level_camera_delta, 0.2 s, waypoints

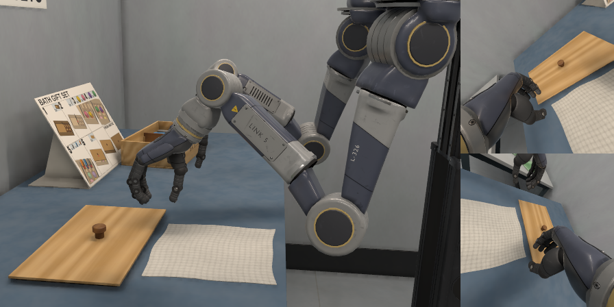R -89 323 1107, 0 100 0, -71 0 -71, 32, tips 15 24 124, 21 70 126, 4 70 125, -12 71 121, -27 72 110. L -128 313 867, 0 100 2, 100 0 -9, 35, tips 15 -22 125, 21 -72 125, 4 -72 125, -13 -73 122, -27 -75 109. Base. Camera 475, 0 26 97, 100 -2 0

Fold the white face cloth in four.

R500500501500500500499t500500500i500500500m500499500r500500500l500500500 L500499502500500500500t500500500i500500500m500500500l500500500 B496518499
